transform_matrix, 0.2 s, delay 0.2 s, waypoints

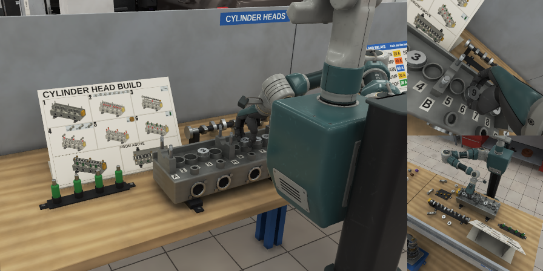R 443 -71 120, 1 1 -100, 100 1 1, 29, tips 14 23 124, 24 68 125, 6 67 124, -10 43 56, -22 42 51. Base. Camera -462 587 640, 79 -44 -42, -48 -88 3
matrix: -0.011 1.000 0.011 0.443 1.000 0.011 0.011 -0.071 0.011 0.012 -1.000 0.120; gripper: 0.029; thumb: 0.014 0.023 0.124; index: 0.024 0.068 0.125; middle: 0.006 0.067 0.124; ring: -0.010 0.043 0.056; little: -0.022 0.042 0.051
base: 0.000 0.000 0.000

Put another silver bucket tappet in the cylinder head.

matrix: -0.004 1.000 0.010 0.452 1.000 0.004 0.005 -0.075 0.005 0.010 -1.000 0.140; gripper: 0.039; thumb: 0.014 0.018 0.124; index: 0.023 0.075 0.125; middle: 0.006 0.074 0.125; ring: -0.011 0.042 0.056; little: -0.021 0.041 0.052
